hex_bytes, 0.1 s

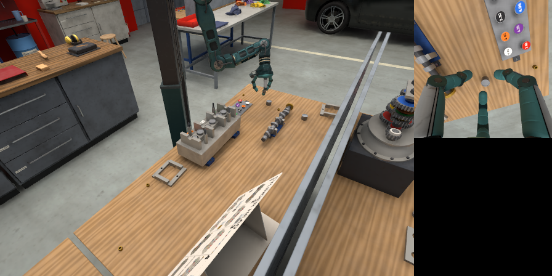R 288 664 1194, 1 100 1, -3 -1 100, 48, tips 0 -32 152, 28 16 153, -28 16 152. Base. Camera 799, -4 65 76, 100 6 0

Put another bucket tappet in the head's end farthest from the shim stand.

77089489380B8038D1AC5800800800800800800800800800800800800
